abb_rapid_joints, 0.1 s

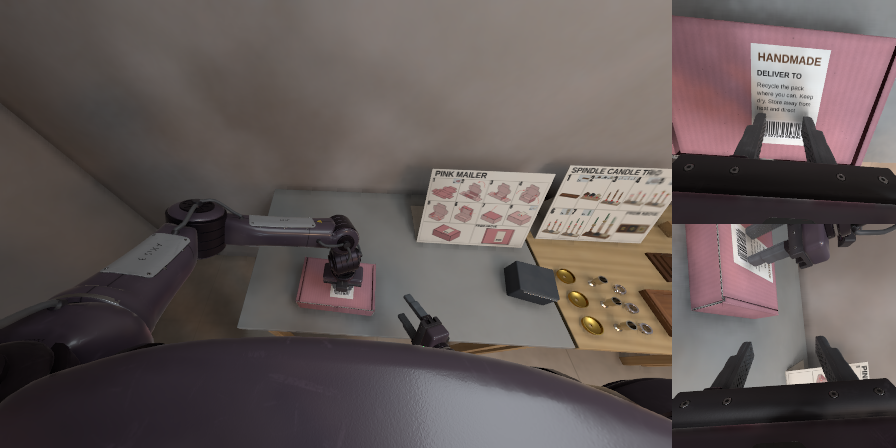R joints -38 61 -50 118 45 6 -51, 285 -182 171, 85 37 -39, 42 -3 90, 70. L joints 61 12 -102 84 -69 -27 157, 367 -5 93, 1 0 -100, -6 -100 0, 40. Torso joints 936. Base. Camera 127 1 815, 55 3 -83, 5 -100 0
T_ROB_R: MoveAbsJ [-37.5,61.0,-50.2,118.2,44.6,6.0,-51.4], vmax, fine, tool0;
T_ROB_R: g_MoveTo 69.6;
T_ROB_L: MoveAbsJ [61.3,12.0,-101.5,84.4,-69.0,-26.6,156.7], vmax, fine, tool0;
T_ROB_L: g_MoveTo 39.8;
Set_torso [936.2];
Set_base [0.0,0.0,0.0];

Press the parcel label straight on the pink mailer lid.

T_ROB_R: MoveAbsJ [-37.4,61.0,-50.2,118.1,44.5,5.9,-51.3], vmax, fine, tool0;
T_ROB_L: MoveAbsJ [59.7,12.2,-102.3,84.9,-67.9,-28.1,156.9], vmax, fine, tool0;
